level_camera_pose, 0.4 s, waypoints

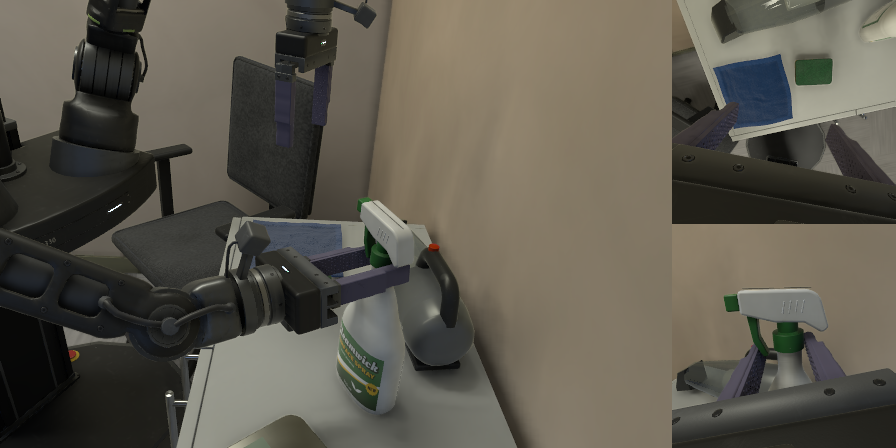R 86 338 513, 87 0 50, 49 -15 -86, 49. L -29 261 766, 0 100 0, -39 0 -92, 110. Camera 539, 4 49 87, 100 -8 0
R522584378587500550549485414049 L493565442500600500461500408110

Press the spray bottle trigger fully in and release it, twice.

R522584378587500550549483414035
